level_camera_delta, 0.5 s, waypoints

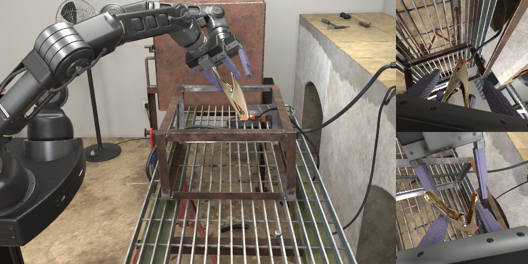R 80 349 1159, 55 75 37, 83 -50 -24, 56. L 102 364 1194, 20 63 -75, 82 -52 -22, 89. Camera 642, -1 41 91, 100 3 0

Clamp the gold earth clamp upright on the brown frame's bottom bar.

R500499499500500499490 L463446491513497498500
